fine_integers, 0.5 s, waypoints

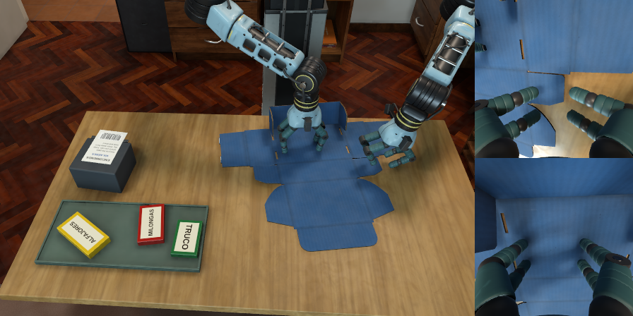R 478 -16 17, 0 0 -100, -9 100 0, 75, tips 18 -46 131, 19 46 131, -19 46 131, -19 -46 131. L 548 174 19, 3 -27 -96, -10 96 -28, 37, tips 19 27 111, 19 -27 111, -19 -26 111, -19 26 111. Base. Camera 1279 -147 802, -69 -4 -73, -3 100 -2
47832,-1621,1672,1445,-31371,-11,7533,1829,-4577,13121,1857,4575,13128,-1857,4580,13100,-1857,-4578,13104,54840,17358,1919,-1641,30945,-4355,3698,1863,2650,11080,1857,-2667,11097,-1857,-2596,11069,-1857,2602,11077,0,0,0

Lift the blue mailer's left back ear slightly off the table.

47731,-1654,813,1465,-31372,-62,7644,1775,-4454,13106,1857,4768,13115,-1857,4550,13150,-1857,-4448,13129,54875,17197,201,-1765,30925,-4354,3680,1863,2695,11086,1857,-2687,11107,-1857,-2624,11080,-1857,2630,11087,0,0,0
